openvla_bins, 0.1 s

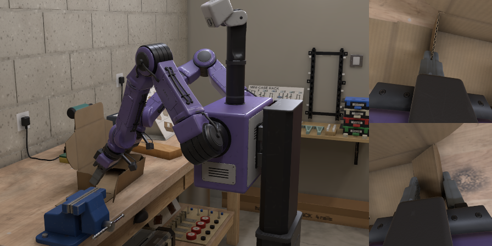R -261 144 1870, -52 81 29, 34 -12 93, 45. L -320 206 1676, -52 77 35, 31 -21 93, 2. Base. Camera 1487, 0 -98 -22

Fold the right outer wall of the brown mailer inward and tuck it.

129 133 130 126 128 128 96 128 128 128 128 128 128 0 128 128 128
